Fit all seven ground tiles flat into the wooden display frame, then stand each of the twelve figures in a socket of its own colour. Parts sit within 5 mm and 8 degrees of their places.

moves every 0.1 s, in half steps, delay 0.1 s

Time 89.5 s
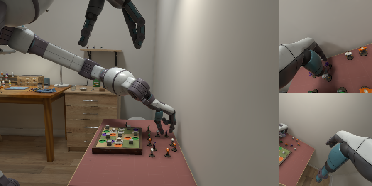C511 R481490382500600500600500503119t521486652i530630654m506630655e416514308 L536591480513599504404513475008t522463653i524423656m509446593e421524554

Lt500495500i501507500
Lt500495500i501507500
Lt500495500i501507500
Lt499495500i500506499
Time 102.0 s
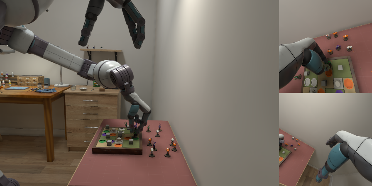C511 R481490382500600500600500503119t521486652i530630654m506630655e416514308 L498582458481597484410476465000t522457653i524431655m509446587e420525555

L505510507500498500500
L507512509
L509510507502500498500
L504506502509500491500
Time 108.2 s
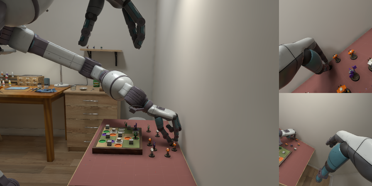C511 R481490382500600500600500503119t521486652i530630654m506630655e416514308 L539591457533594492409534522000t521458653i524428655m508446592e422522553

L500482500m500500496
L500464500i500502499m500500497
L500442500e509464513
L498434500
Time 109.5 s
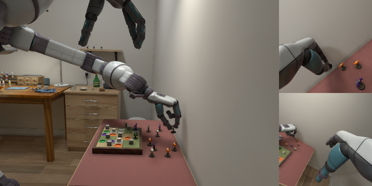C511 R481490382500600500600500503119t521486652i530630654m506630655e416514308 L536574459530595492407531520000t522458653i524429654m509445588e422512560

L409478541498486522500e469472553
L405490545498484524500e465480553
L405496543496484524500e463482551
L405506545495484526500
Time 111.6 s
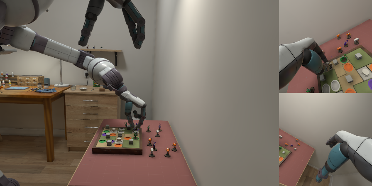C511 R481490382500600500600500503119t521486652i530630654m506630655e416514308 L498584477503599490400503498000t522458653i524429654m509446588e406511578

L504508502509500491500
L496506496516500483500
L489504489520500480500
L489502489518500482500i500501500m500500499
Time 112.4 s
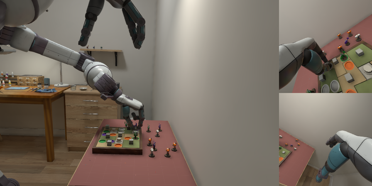C511 R481490382500600500600500503119t521486652i530630654m506630655e416514308 L498585476517598504402517499001t521459654i524428655m509446588e407515575

Lt500501500i500499500
Lt500503500i499497500
Lt500504500i499496500
Lt500503500i499495500m500500502
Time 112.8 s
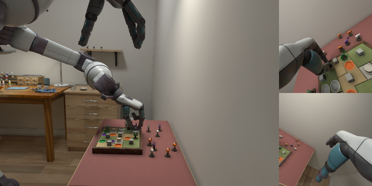C511 R481490382500600500600500503119t521486652i530630654m506630655e416514308 L498585476517598504401517499004t521461654i524426655m509445588e407515575

Lm500500503
hold
Lm500500502
Lm500500502
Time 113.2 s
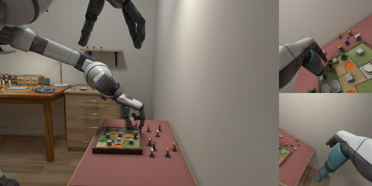C511 R481490382500600500600500503119t521486652i530630654m506630655e416514308 L498585476517598504401517499008t521463653i523422655m509446592e407515575

hold
L500498500
hold
L500494500
L500478500
L500460502e503476508
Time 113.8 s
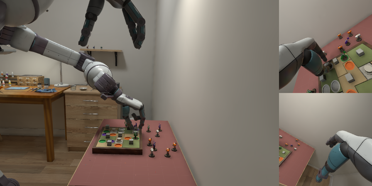C511 R481490382500600500600500503119t521486652i530630654m506630655e416514308 L498584476517598504401517499009t521463654i523422655m509446592e407514576

L499452512e499468514
L498456520
L500472516
hold
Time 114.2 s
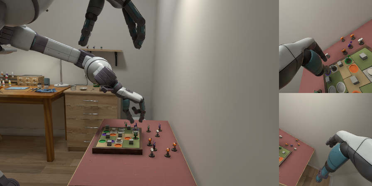C511 R481490382500600500600500503119t521486652i530630654m506630655e416514308 L498575479517598504402517499009t521463654i523422655m509446592e406509579

L500500500
hold
L504496500t500501500i500498500
L524486502498494504500
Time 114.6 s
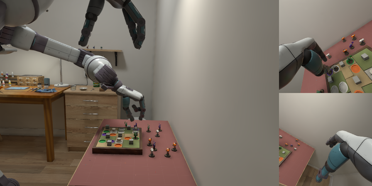C511 R481490382500600500600500503119t521486652i530630654m506630655e416514308 L498575479517598504401517499009t521463654i523422655m509446592e406509579

L548476507497488508500
L569476509497482512500e541484468
L579484512496480516500e548484461
L583494512496478516500e547492454
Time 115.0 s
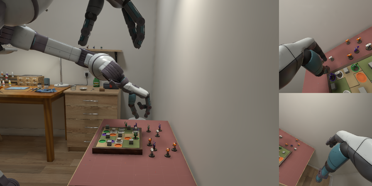C511 R481490382500600500600500503119t521486652i530630654m506630655e416514308 L508571481511599503401511489010t521464654i523420655m509445593e413506573

L581504512495478514500e543500452
L567520511495482510500e534506457
L547536509497488506500
L526544505500494502500
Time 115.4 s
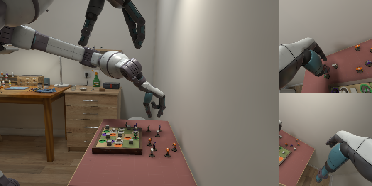C511 R481490382500600500600500503119t521486652i530630654m506630655e416514308 L522573483500600500403500476010t521464654i523420655m509445593e420507565

L510542503
L500528502
hold
hold
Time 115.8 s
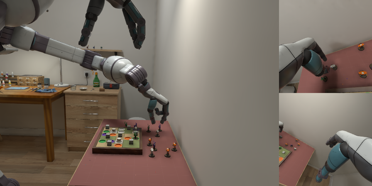C511 R481490382500600500600500503119t521486652i530630654m506630655e416514308 L525580484500600500403500474010t521464654i523420655m509445593e420510563

hold
L501518490500502500500
L504534484500504500500
L504544484e505514486
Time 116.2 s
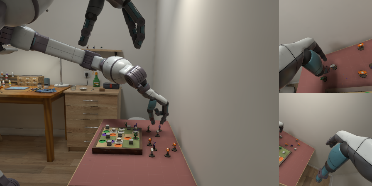C511 R481490382500600500600500503119t521486652i530630654m506630655e416514308 L525582483500600500403500475010t521464654i523420655m509445593e421512562

L503538492500502500500
L500532498
L498524500
hold
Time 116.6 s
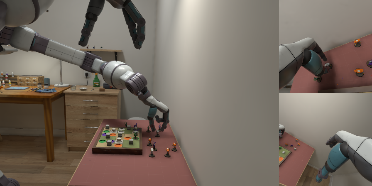C511 R481490382500600500600500503119t521486652i530630654m506630655e416514308 L525590481500600500403500476010t521464654i523420655m509445593e421514560

L500504500
hold
Lt500497500i500501500
Lt500494500i500504500
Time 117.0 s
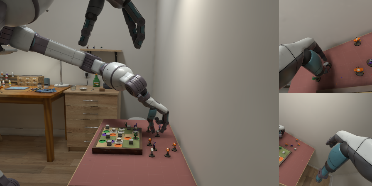C511 R481490382500600500600500503119t521486652i530630654m506630655e416514308 L525591481500600500403500476010t521463654i523420655m509445593e421515560

Lt500494500
Lt500494500i500504500
Lt500495500i500504500
Lt500495499i500504500
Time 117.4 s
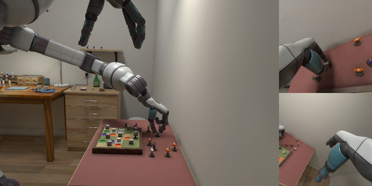C511 R481490382500600500600500503119t521486652i530630654m506630655e416514308 L525591481500600500403500476001t521456654i524425655m509445593e421515560

Lt500495499i501505500
Lt500498499i500502499
L500498500t500498499i500503499m500500498
L500484500m500500496
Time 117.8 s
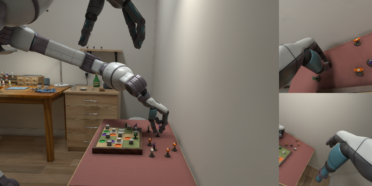C511 R481490382500600500600500503119t521486652i530630654m506630655e416514308 L525591481500600500403500476000t521455653i524426655m509445592e421515560

L500464500i500502499
L500442500m500500497
L500432500e505466511
L500442500
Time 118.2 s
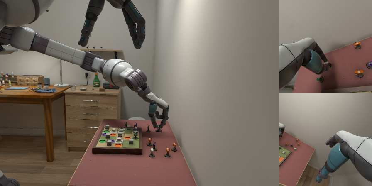C511 R481490382500600500600500503119t521486652i530630654m506630655e416514308 L525580481500600500403500476000t521455653i524426655m509445588e421510562

L500460500
L498486500
L502494500
hold
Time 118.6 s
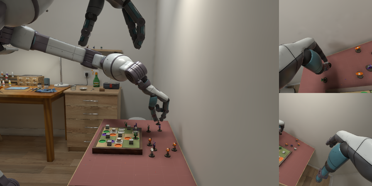C511 R481490382500600500600500503119t521486652i530630654m506630655e416514308 L525575481500600500403500476000t521455653i524426655m509445588e422508562

hold
L470488497498494504500
L439476492495488506500
L413474489495484508500e481492526
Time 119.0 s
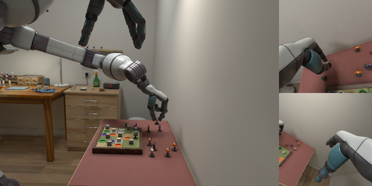C511 R481490382500600500600500503119t521486652i530630654m506630655e416514308 L519573480498600498404498472000t521455653i524426655m509445588e420508564

L401480490495482510500e481494526
L395490487495480512500e479502524
L393500487495478512500e478510520
L395506487493478511500e478512518
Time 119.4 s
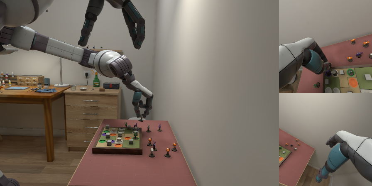C511 R481490382500600500600500503119t521486652i530630654m506630655e416514308 L498570477493600493409491460000t521455653i524426655m509445588e416508570

L397512490493480511500e478514516
L412524491495484510500
L437534492495488508500
L466544495
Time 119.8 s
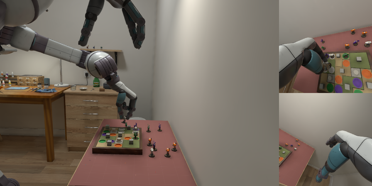C511 R481490382500600500600500503119t521486652i530630654m506630655e416514308 L481574475490599487415485450000t521455653i524426655m509445588e411512573

L488544499500498504500
L498536500
L500526500
hold
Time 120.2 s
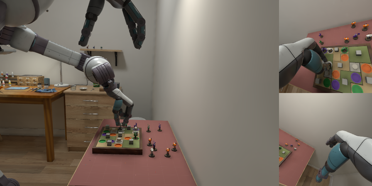C511 R481490382500600500600500503119t521486652i530630654m506630655e416514308 L479582475488598487416483449000t521455653i524426655m509445588e410516572

hold
hold
hold
L504506502502498500500
L505512507
